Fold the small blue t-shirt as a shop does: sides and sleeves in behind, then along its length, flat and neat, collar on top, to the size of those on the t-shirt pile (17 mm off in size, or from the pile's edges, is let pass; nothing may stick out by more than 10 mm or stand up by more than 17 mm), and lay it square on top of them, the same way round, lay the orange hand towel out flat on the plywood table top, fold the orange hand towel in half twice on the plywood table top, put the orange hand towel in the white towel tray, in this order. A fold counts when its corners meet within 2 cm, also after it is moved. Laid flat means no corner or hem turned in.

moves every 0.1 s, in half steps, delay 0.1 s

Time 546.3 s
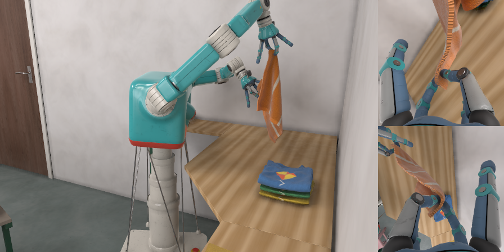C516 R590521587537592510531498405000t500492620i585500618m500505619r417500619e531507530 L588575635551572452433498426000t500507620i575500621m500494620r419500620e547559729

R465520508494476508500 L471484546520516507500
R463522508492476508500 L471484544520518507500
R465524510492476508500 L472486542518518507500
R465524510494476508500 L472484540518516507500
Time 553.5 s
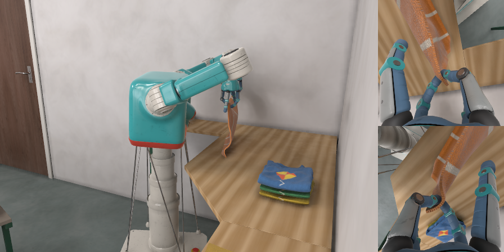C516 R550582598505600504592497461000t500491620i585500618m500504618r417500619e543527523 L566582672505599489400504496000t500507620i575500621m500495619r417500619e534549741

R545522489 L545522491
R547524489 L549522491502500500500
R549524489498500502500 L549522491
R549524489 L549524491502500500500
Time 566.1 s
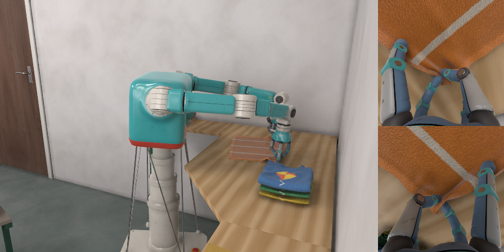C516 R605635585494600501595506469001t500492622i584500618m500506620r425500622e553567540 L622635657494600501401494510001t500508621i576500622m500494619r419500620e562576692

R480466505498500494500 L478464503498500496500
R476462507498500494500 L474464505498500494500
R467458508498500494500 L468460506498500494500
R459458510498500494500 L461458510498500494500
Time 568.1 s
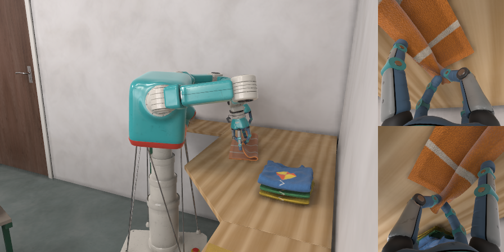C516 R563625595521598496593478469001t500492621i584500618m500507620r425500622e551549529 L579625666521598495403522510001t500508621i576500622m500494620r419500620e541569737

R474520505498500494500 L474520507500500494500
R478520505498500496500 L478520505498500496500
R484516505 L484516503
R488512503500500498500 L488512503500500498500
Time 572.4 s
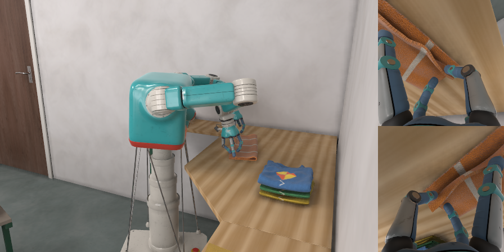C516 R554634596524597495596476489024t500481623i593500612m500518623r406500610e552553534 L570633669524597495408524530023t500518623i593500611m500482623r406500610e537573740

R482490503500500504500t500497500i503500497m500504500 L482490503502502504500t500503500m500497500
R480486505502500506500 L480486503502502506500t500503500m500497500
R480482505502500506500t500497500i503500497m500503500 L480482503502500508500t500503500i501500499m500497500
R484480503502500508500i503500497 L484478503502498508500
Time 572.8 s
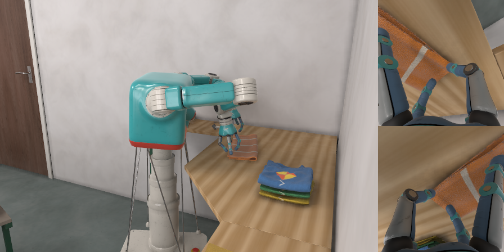C516 R550631597520598496597480490033t500477623i594500611m500523623r405500610e552551534 L566631669519598496407520531032t500523623i596500609m500478623r404500609e536571741

R490476501502500508500 L490474501500500508500
R496466502504502508500 L496466500500500508500
R498456500504502508500 L498458500502498508500m500499500
R500446500501504510500 L500446500503496510500
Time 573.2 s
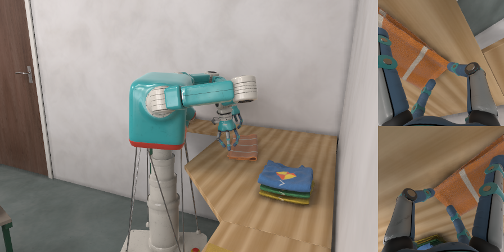C516 R548626598515599497598485489035t500476623i594500611m500524623r405500610e552549532 L565626670514599497406515530034t500524623i596500608m500476623r404500609e536568741

R500440500501504510500 L500440500501496510500e506464494
R500448500502504508500 L500446500502496508500
R498458500502504506500 L498458500502496506500
R498478500 L498478498
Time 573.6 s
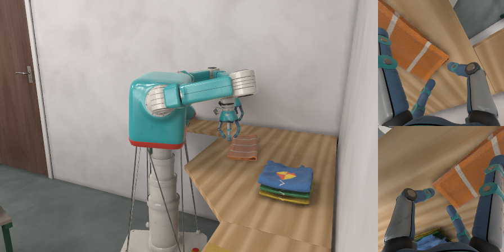C516 R548614597507600498599492486035t500476623i594500611m500524623r405500610e550543528 L565614670507600499404507528035t500524623i596500608m500476623r404500609e538561740

hold
hold
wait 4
R500498500 L498500500
hold
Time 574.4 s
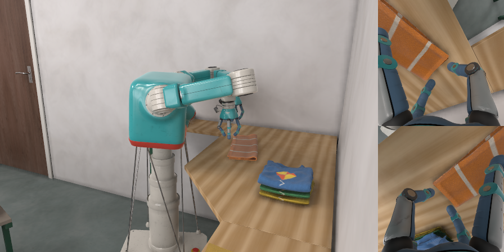C516 R548613598507600498599493486035t500476623i594500611m500524623r405500610e550543528 L565613670507600499404507527035t500524623i596500608m500476623r404500609e538560739

hold
hold
R498492494500494502500 L502496500498492500500t500501500
R499486486500488502500 L506498500498484502500m500499500
R499480476500482502500 L510500501498474504500
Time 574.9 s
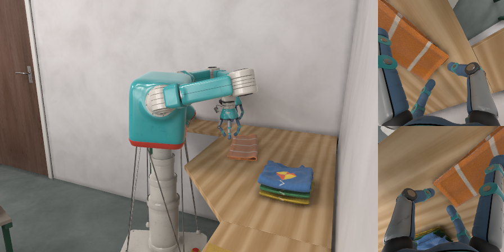C516 R549613597507600498599493487035t500476623i594500611m500524623r405500610e550543528 L565613670507600498404507525035t500524623i596500608m500476623r404500609e538560739

R502474468500476502500 L512502499496466504500t500501500
R502472464500474504500 L512502499496464502500m500499500
R502474464500474504500 L512502499496466502500
R502474460498472502500 L514504501496466504500
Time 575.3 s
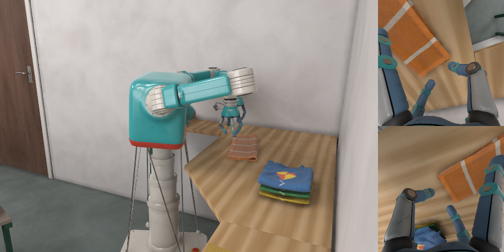C516 R549608590504600499600496506035t500476623i594500611m500524623r405500610e546541518 L568614669505600497400505499037t500525623i596500608m500475623r404500609e539562739

R502474460498472502500e480486461 L514504501496464504500t500501500m500499500
R502476458500472504500 L512504501496466504500
R502476458500472504500 L510506499496468502500t500501500m500499500
R502476456498472502500 L510506499496468502500
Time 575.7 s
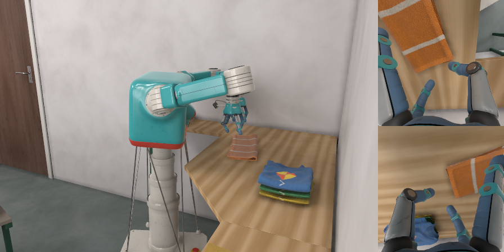C516 R550603581503600500596497527035t500476623i594500611m500524623r405500610e541539509 L571616669503600495404501474039t500526623i596500608m500474623r404500609e539563738

R503476454498472502500 L510506499496468504500t500501500m500499500
R503478452500470502500 L510506501496468504500
R503480452500470502500 L510508499498470504500t500501500m500499500
R503478452500470502500 L510508501498470504500
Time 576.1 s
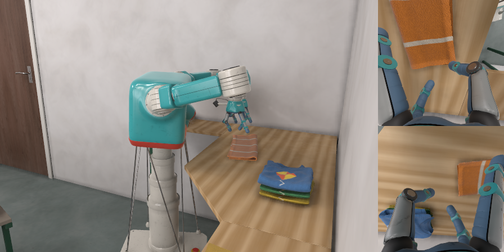C516 R551599572502600500589499545035t500476623i594500611m500524623r405500610e537538502 L573617669502600493411498454041t500527623i596500608m500473623r404500609e540564738

R503480452500470502500 L508508500498470504500t500501500m500499500
R503480450500470502500 L508508500498472502500
R503480448500470502500 L508510498498474502500m500499500
R503482448500470502500 L508510498498474504500
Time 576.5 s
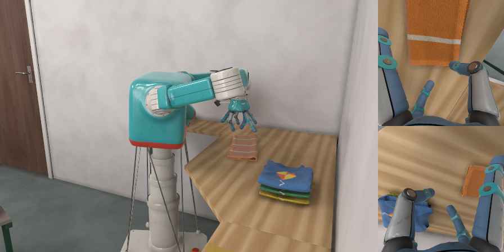C516 R552595560500600500575500566035t500476623i594500611m500524623r405500610e528539490 L576620669501600491425495434043t500528623i596500608m500472623r404500609e540566737

R503482446500468500500 L508510498498472504500t500501500m500499500
R503482444500466500500 L506510498498472504500
R503482440500466500500e456496467 L506512500498472504500
R506482434500464500500e452496467 L508514500498472506500
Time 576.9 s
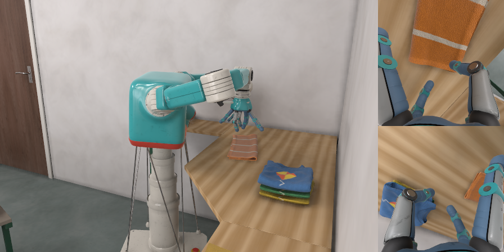C516 R553592550500600500560500580035t500476623i594500611m500524623r405500610e521539484 L578622668499599490439491422044t500529623i596500608m500471623r404500609e541568737

R504482430500462500500e450500469 L508514500498472506500
R504484428500462500500e450502471 L506516498498470504500
R504484426500462500500 L506516498498472504500t500501500m500499500
R504484426498462500500 L506518500498474504500
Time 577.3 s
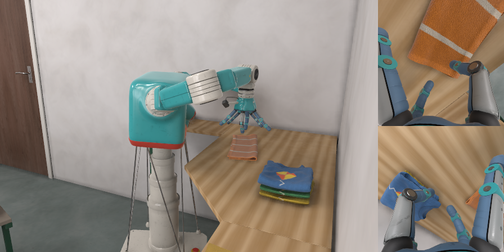C516 R555588533500600501533499595035t500476623i594500611m500524623r405500610e508539476 L580627668498599487460487409045t500529623i596500608m500471623r404500609e541571736

R504486430498462500500 L504520500498476504500
R506488434500464500500 L504518500498480504500m500499500
R506488438500466500500 L504516500498486502500
R503488446500470500500 L500516500500492502500
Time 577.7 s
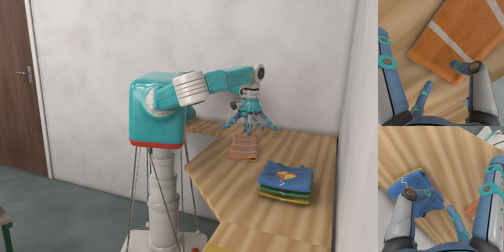C516 R556586518500600501506499600035t500476623i594500611m500524623r405500610e499540472 L581631668497599485476485404047t500530623i596500608m500470623r404500609e541573736

R503490452498472500500 L498518500500494500500
R502492458498474500500 L500516500
R502492462500478500500 L500514500500500500500
R500494466500480500500 L498514500
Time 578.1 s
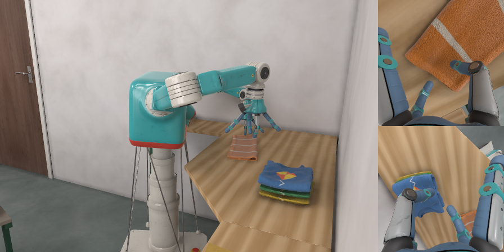C516 R557584508500600500485500599035t500476623i594500611m500524623r405500610e495540471 L581635668497599485480485403047t500530623i596500608m500470623r404500609e541575735

R500494470500482500500 L498514500
R501494478500486500500 L498512500
R501496486500492500500 L500508500
hold
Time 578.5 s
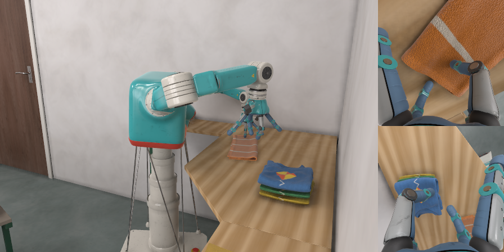C516 R558583503500600500474500597035t500476623i594500611m500524623r405500610e494540470 L581638668497599485480485403047t500530623i596500608m500470623r404500609e541577735

L498500500
hold
hold
L498500498t500498500m500503500
L496500496t500493498i498500502m500510497r502500501e502496498
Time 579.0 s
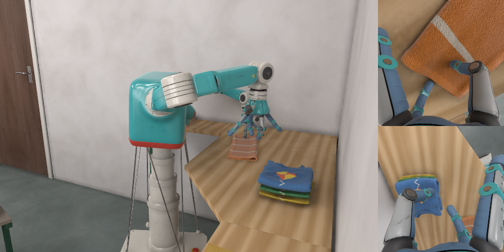C516 R558584502500600500473500596035t500476623i594500611m500524623r405500610e493540470 L581639668497599485479485403046t500530623i596500608m500470623r404500609e541577735

L496500494t500485494i495500504m500522491r504500503
L498500494t500483493i495500504m500524490r505500504
L498500494t500479489i495500504m500528484r505500504
L496498496t500482491i495500504m500522487r505500504
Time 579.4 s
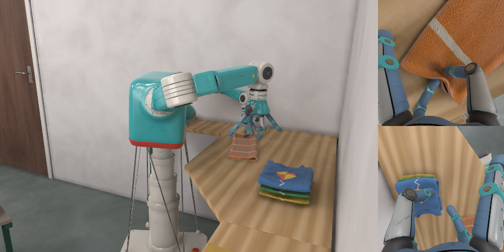C516 R558584502500600500473500596035t500476623i594500611m500524623r405500610e493540470 L581639667497599485479485403005t500512616i592500612m500494613r408500612e542577734

L496498496t500488495i495500504m500514493r505500504
L498498496t500490496i494500504m500511494r506500504
L498500494t500489495i494500504m500512494r506500504
L496500494t500489496i494500504m500511496r506500504
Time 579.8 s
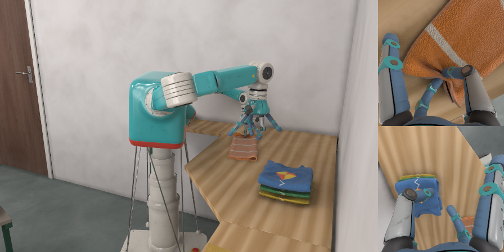C516 R558583502500600500473500596035t500476623i594500611m500524623r405500610e493540470 L581639666497599485479485403003t500511618i586500616m500495615r414500616e542577734

L496500496t500490497i494500503m500508498r506500503
L496500496t500491497i495500503m500507498r505500503
L496502494t500492497m500505499r504500502
L496502494t500492497i496500502m500506499r504500502
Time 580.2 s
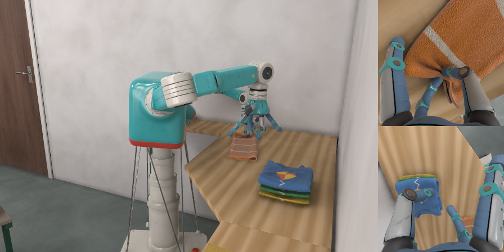C516 R558583502500600500473500596035t500476623i594500611m500524623r405500610e493540470 L581639665497599485480485403002t500511621i580500620m500495617r420500620e543577733

L496502494t500491496i498500501m500508497r503500501
L496504494t500488493i499500500m500512493
L496504494t500481487m500522484
L496504494i499500500m500523483
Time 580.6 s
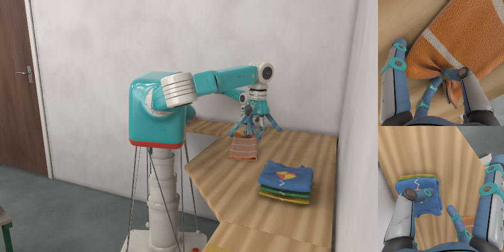C516 R558583502500600500473500596035t500476623i594500611m500524623r405500610e493540470 L581639664497599485480485403002t500509621i577500621m500494618r424500621e543577733

Lt500479484i498500501m500526479
L496504496t500479484m500526478r501500500
hold
hold
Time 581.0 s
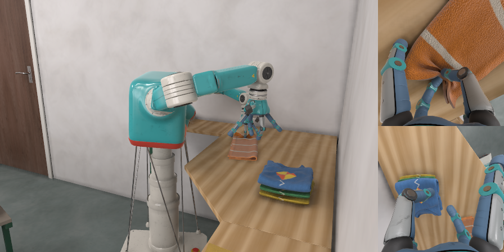C516 R558583502500600500473500596035t500476623i594500611m500524623r405500610e493540470 L580639663497599485480485403001t500509621i576500622m500495618r424500622e543577732

Lt500479484
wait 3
L498496498502500500500
L496488496506500498500
L496476492510500499500
L497466488514500497500m500526478
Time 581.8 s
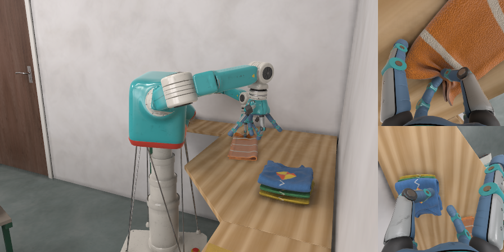C516 R558584502500600500473500596035t500476623i594500611m500524623r405500610e493540470 L580636662498599489480489403000t500508621i576500622m500495619r425500621e545576731

L497460484514500497500
L495460482514500497500
L495462480514500497500
L493462474514500497500
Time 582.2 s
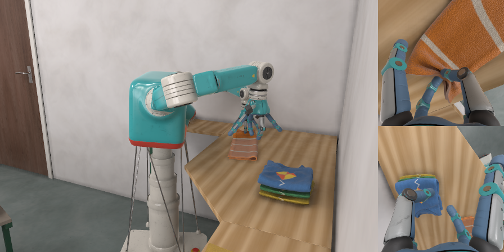C516 R558583502500600500473500596035t500476623i594500611m500524623r405500610e493540470 L580630659500600499479499402000t500508621i576500622m500495619r425500621e548573727

L492460465514500497500
L488460459514500497500
L489464455512500499500
L489468449512500499500
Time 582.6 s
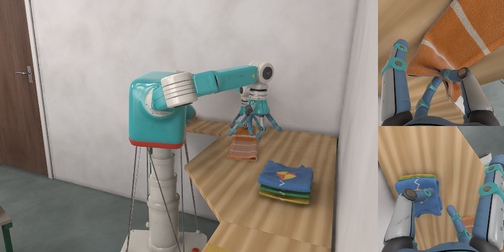C516 R558583502500600500473500596035t500476623i594500611m500524623r405500610e493540470 L578622652502600509479510403000t500508621i576500622m500495619r425500621e554569718

L489476447512500497500
L487482449510500497500
L487484447508500498500e519470439
L487486445508500498500e518460433
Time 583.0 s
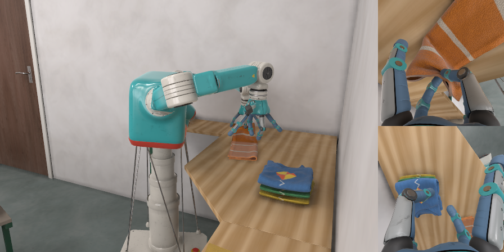C516 R558583502500600500473500596035t500476623i594500611m500524623r405500610e493540470 L575617641504598517480518404000t500508621i576500622m500494619r425500621e560566705

L487488443510500497500m500527477e514462433
L487494443510500499500e510468430
L487498445510500499500
R498498500 L487504445510500497500
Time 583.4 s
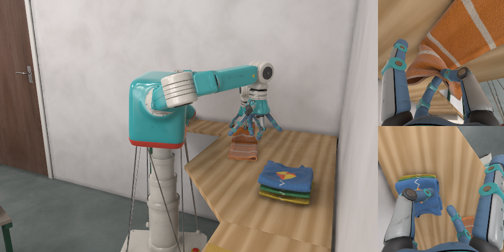C516 R558583502500600500473500596035t500476623i594500611m500524623r405500610e493540470 L573616629505597525480525405000t500508621i576500622m500495619r425500621e563558690

L487508447510502497500e500492426
L487510447510502497500e496484424
Re498496500 L487510451510500497500e494490428
L489512455510500499500
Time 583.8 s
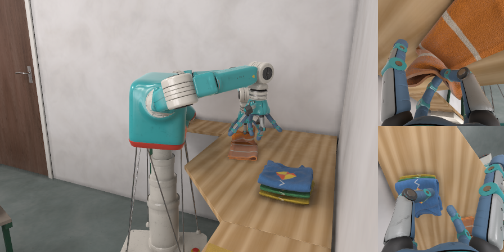C516 R558584502500600500473500596035t500476623i594500611m500524623r405500610e493541471 L570619617507594534480535408000t500508621i576500622m500495619r425500621e563555670

L490514459508500498500
L488522461508500498500
L492520461506500498500
L492522465504500498500
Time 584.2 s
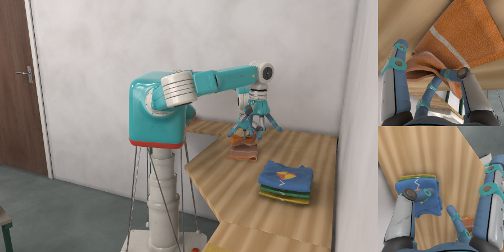C516 R558584502500600500473500596035t500476623i594500611m500524623r405500610e493539470 L569622609508592539481540410000t500508621i576500622m500495619r425500621e561557661

L493520476504500498500
L495514484
L496506492
hold
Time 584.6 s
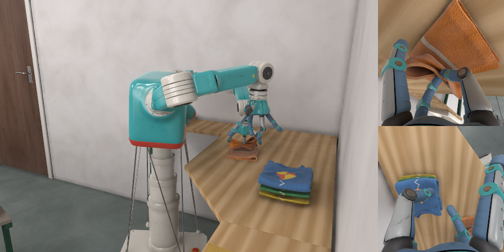C516 R558584502500600500473500596035t500476623i594500611m500524623r405500610e493539470 L568627604509591541481542411000t500508621i576500622m500495619r425500621e558561653

hold
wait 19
L496500494
L495504486
L495508480
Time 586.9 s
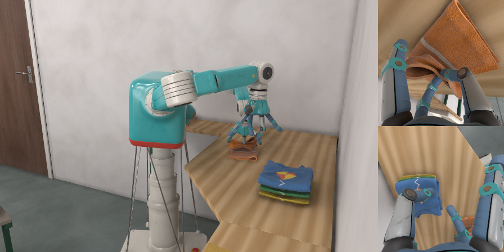C516 R558583502500600500473500596035t500476623i594500611m500524623r405500610e493539470 L568627604509591541481542411000t500508621i576500622m500495619r425500621e558561652

L495508480
L493510482
L495510486
L497512490
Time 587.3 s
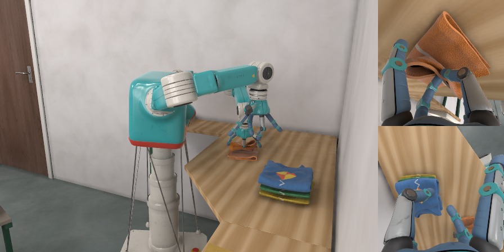C516 R558583502500600500473500596035t500476623i594500611m500524623r405500610e493539470 L566630599509591541481542411000t500508621i576500622m500495619r425500621e556563647

L498510492
L498508496
L498506498
hold
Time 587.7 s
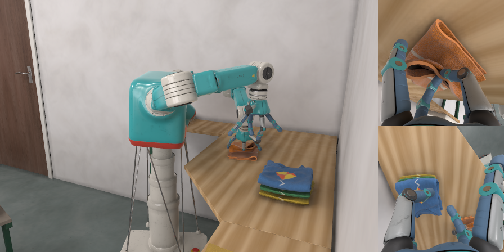C516 R558584502500600500473500596035t500476623i594500611m500524623r405500610e493539470 L566632597509591541481542411000t500508621i576500622m500495619r425500621e555565646

hold
hold
hold
L496496496
L496498492498500500500
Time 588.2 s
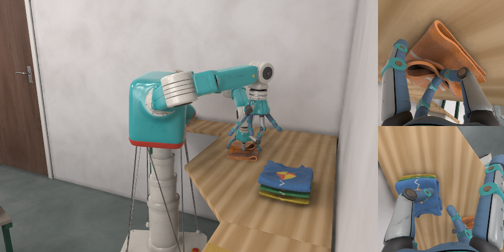C516 R558583502500600500473500596035t500476623i594500611m500524623r405500610e493539470 L566633597509591541481542411000t500508621i576500622m500495619r425500621e555565645

L497498490496500502500
L497498490494500502500
L495498488
L497498490496500500500
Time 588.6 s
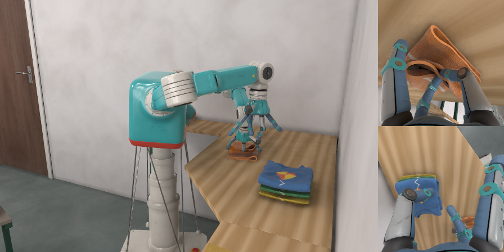C516 R558583502500600500473500596035t500476623i594500611m500524623r405500610e493539470 L566633595508592538481539410000t500508621i576500622m500495619r425500621e555565645

L496498494
L498498498t500481486m500524480
L498496498498500500500t500484490m500520485
L498496498t500486491m500518487
